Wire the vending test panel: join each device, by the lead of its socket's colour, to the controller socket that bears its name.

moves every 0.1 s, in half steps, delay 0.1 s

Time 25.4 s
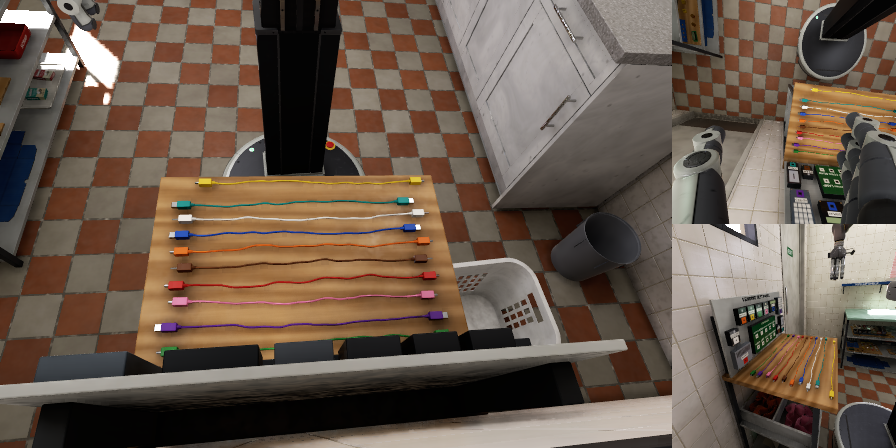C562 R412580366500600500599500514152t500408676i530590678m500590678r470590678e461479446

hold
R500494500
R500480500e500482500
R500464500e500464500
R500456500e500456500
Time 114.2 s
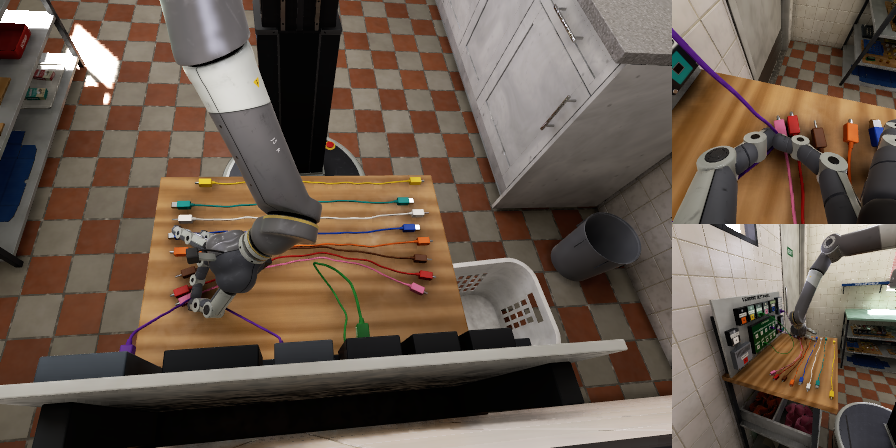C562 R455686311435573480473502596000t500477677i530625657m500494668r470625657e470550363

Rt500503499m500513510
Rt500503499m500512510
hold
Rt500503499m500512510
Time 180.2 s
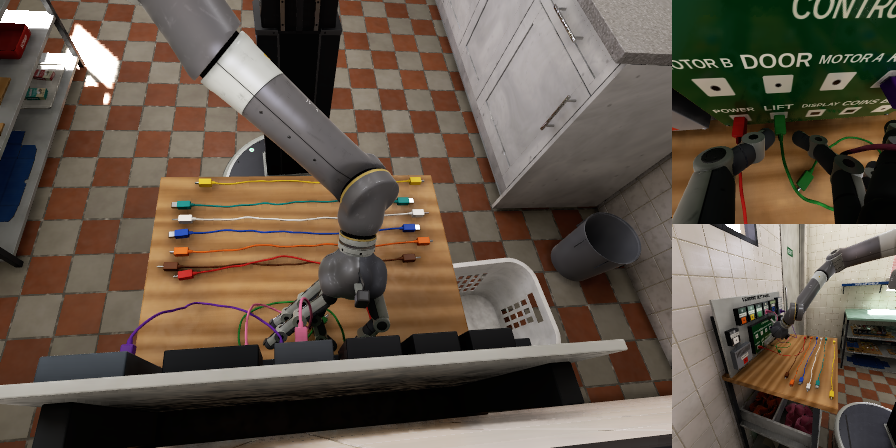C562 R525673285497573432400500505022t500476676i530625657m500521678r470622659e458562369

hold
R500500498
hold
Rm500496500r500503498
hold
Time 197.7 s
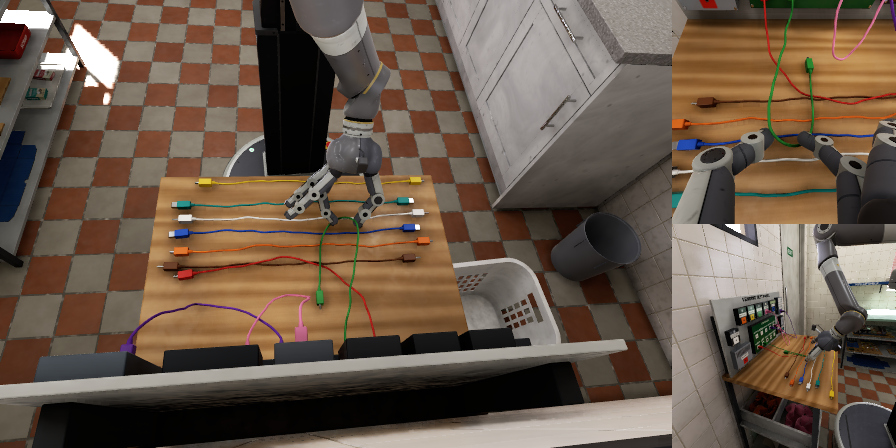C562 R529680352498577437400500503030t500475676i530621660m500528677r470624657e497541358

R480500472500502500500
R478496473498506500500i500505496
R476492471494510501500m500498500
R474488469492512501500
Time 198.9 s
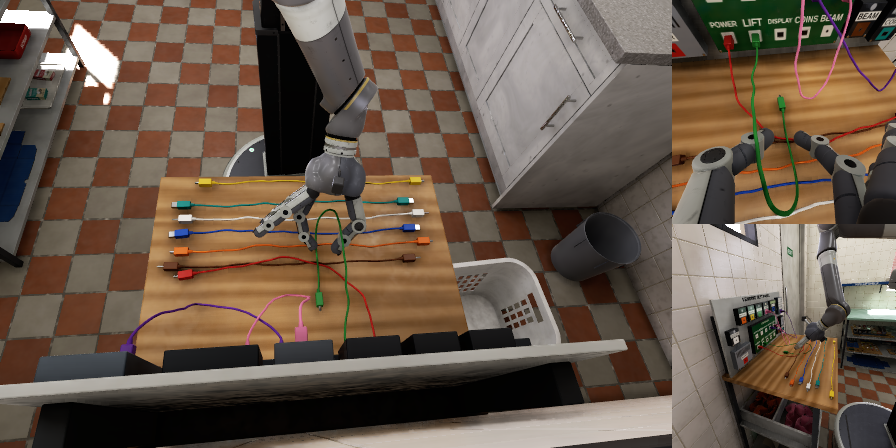C562 R516672333491573433401501513026t500474676i530625656m500524678r470624657e489530361

hold
R506508499t500492500m500508500
R510518497
R518528496
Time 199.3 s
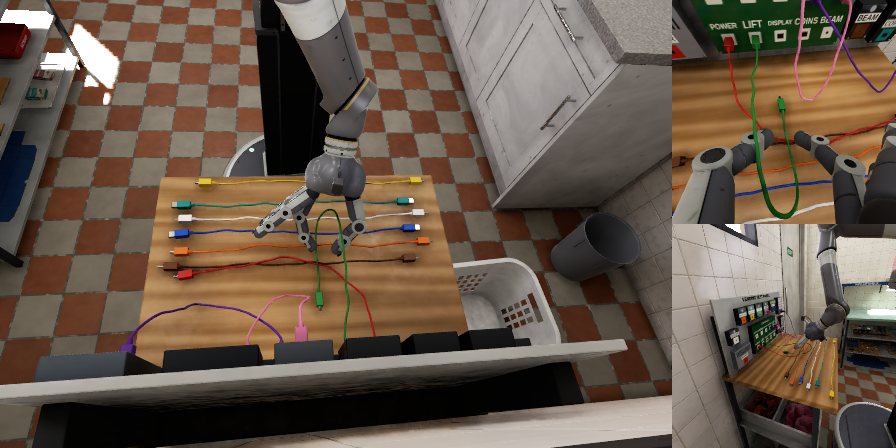C562 R517673333491573433401501513028t500473676i530625656m500525678r470624657e490531361

R522536497t500497500m500502500
R528530498t500496500m500503500
R532520500
R537512503
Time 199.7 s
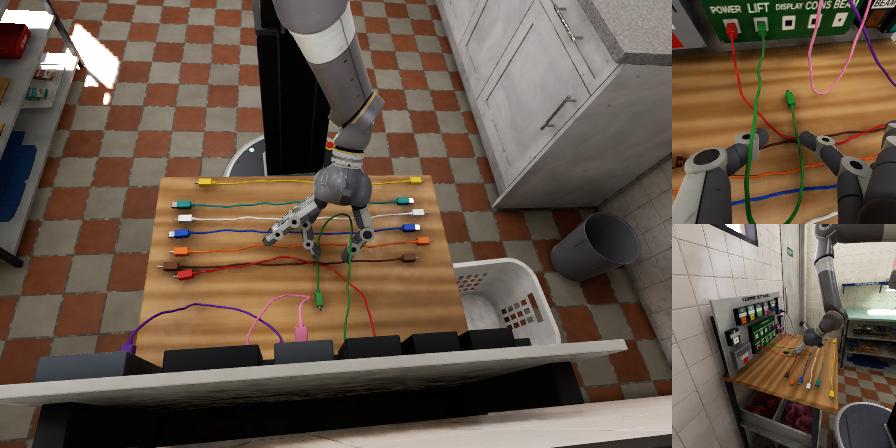C562 R521679332491573433401500513040t500467676i530625656m500531678r470624657e494538359

R535504504
R525486509
R512470515
R502460518
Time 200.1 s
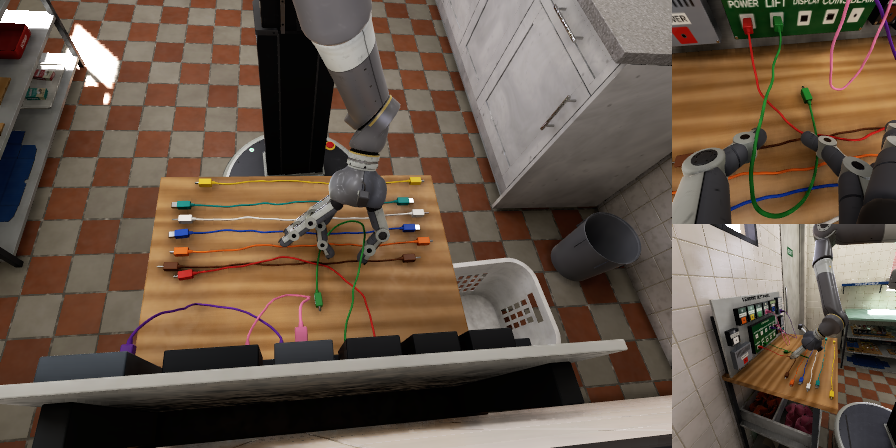C562 R529680333491573432401500513046t500464676i530625656m500533678r470624657e499539359

R498456516e493462509
R498464512e495468509
R497474510e497478506
R499486506e494488503
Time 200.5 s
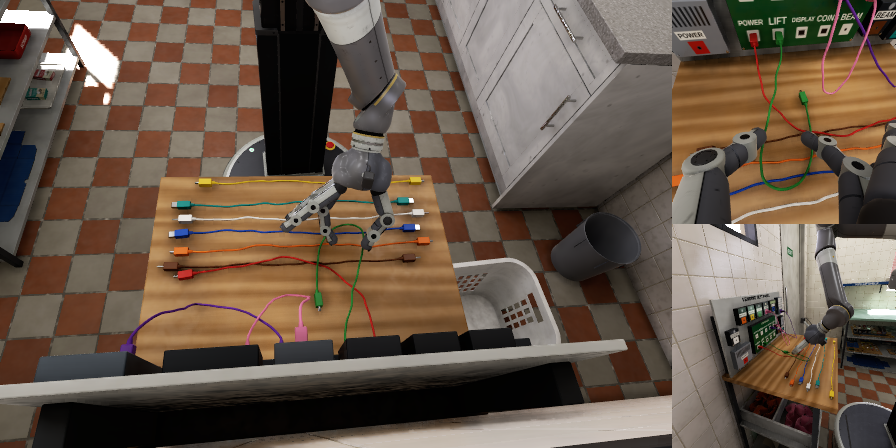C562 R529672336491573432401501513046t500464676i530625656m500533678r470624657e498531360

hold
hold
hold
hold
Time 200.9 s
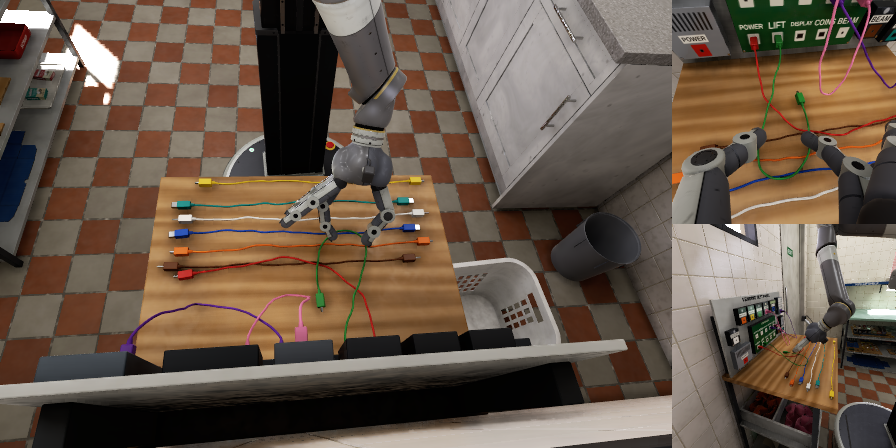C562 R529669337491573433401501513046t500464676i530625656m500533678r470624657e497530361

hold
hold
R493504493500502500500t500507500m500493500
R484508486t500502499i500499501m500498499
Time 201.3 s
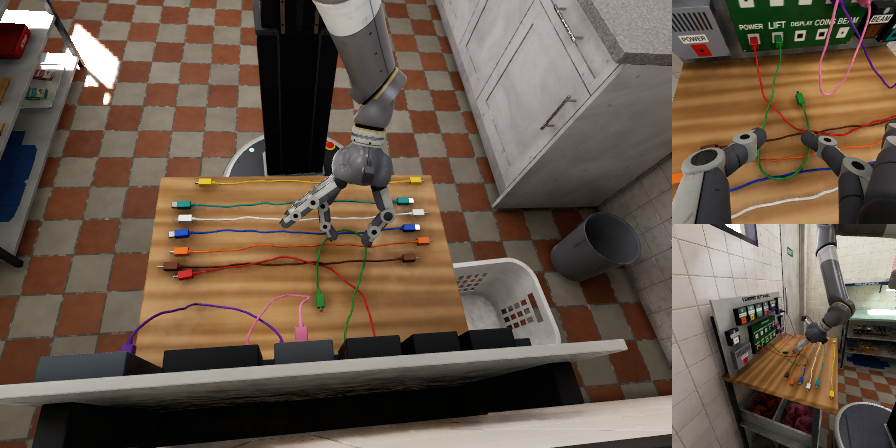C562 R529669337491573433401501513046t500464676i530625656m500533678r470624657e498530361

R475510477500502500500t500505499i500497503m500493498r500498502
R470512470500502500500t500506500i500499500m500495500r500500499
R468514468500502500500t500505500m500496500
R468516468500502500500t500504500i500501499m500497501
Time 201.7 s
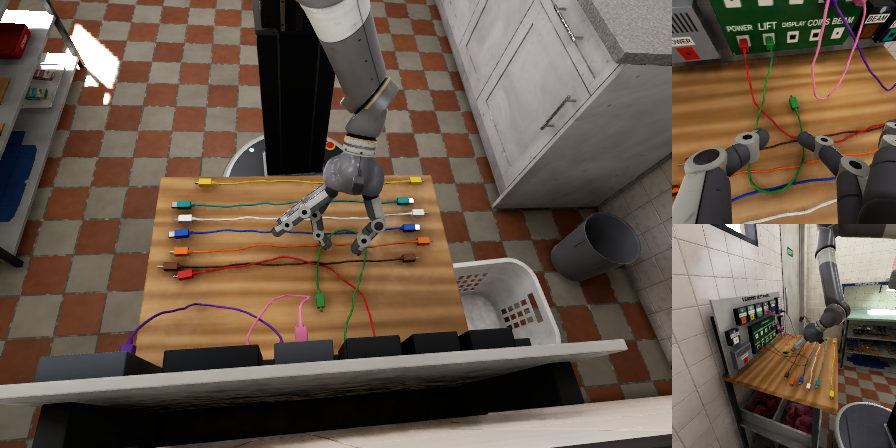C562 R524671332490573433401500515035t500469676i530624658m500527677r470624658e494531361

R468516470500502498500t500501500m500499500
R468514470500504498500t500504499i500503497m500494499r500503497
R473510475t500503500i500503497m500498500r500505495
R482508482t500503499i500502498m500496499r500505496
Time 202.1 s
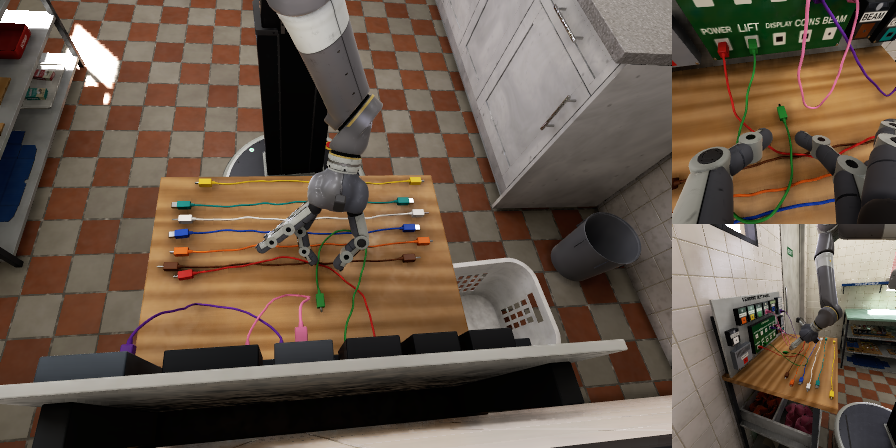C562 R517675325489573433402501517028t500472676i530622660m500524678r470619662e490532361

Rt500501501i500504496m500500501r500506495
R498500498t500502499i500504497m500496499r500505496
Rt500500501i500504496m500501501r500503497
Ri500505496
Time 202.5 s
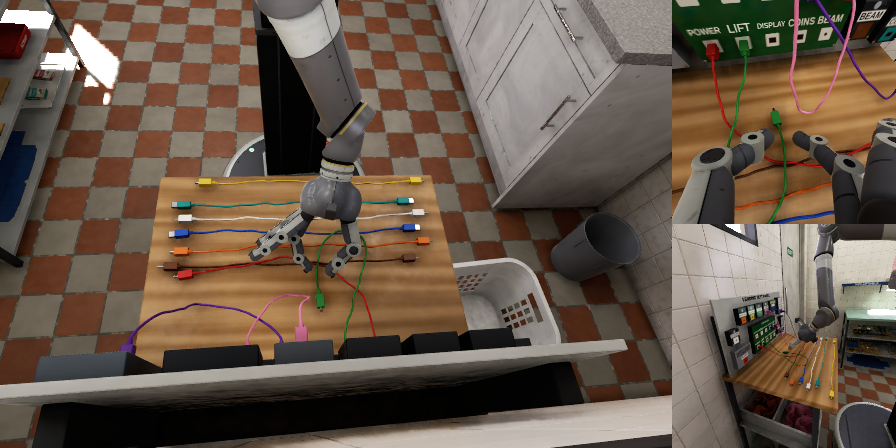C562 R514676323489573433402501518023t500475675i530620661m500522678r470622659e488533361

Ri500502498r500502498
Rr500504496
hold
R500500498
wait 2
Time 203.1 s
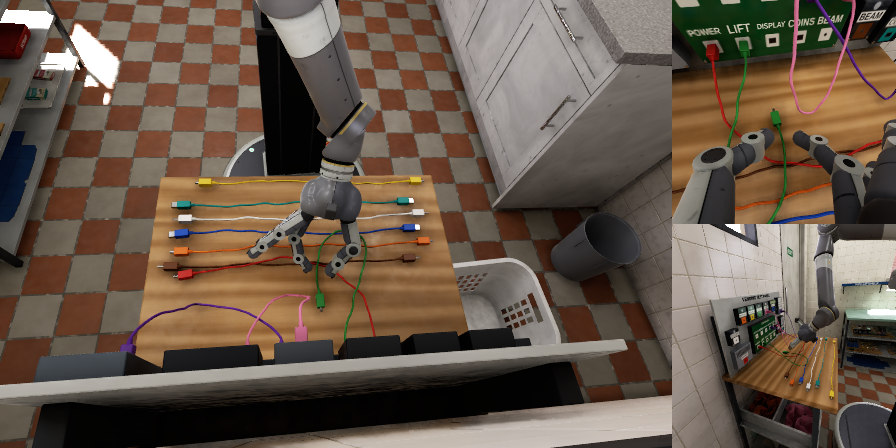C562 R514676323489573433402501518024t500475676i530624657m500522678r470622659e488533361

hold
R501504492
R504510481
R504520469
